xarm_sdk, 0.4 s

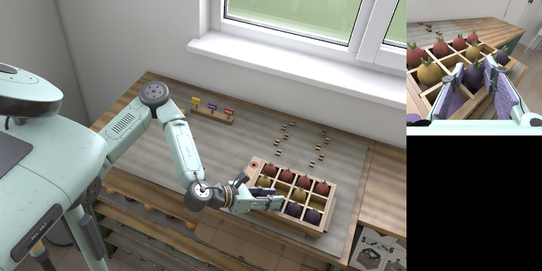R 496 -507 81, 61 -72 -32, -71 -68 17, 36. Base. Camera -210 -618 1014, 64 31 -70, 44 -90 0
arm.set_servo_cartesian([495.7, -507.1, 80.5, 152.2, -68.9, -20.2])
arm.set_gripper_position(258)
base.move(0.0, 0.0, 0.0)

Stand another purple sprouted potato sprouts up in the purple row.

arm.set_servo_cartesian([495.7, -507.1, 72.5, 152.4, -68.8, -20.3])
arm.set_gripper_position(182)
